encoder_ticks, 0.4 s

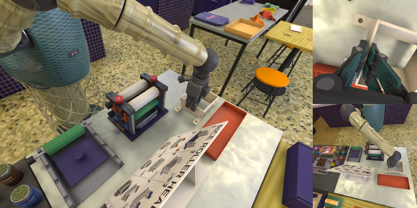R joints 121 2 42 79 -43 -58 61, 831 87 921, 1 1 -100, 21 98 2, 4. Torso joints 582. Base. Camera 914 -418 1432, -32 60 -73, 86 51 5
3427,2076,2523,2948,1559,1387,2743,4,582,0,0,2048

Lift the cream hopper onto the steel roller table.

3418,2074,2517,2949,1558,1401,2743,26,583,0,0,2048
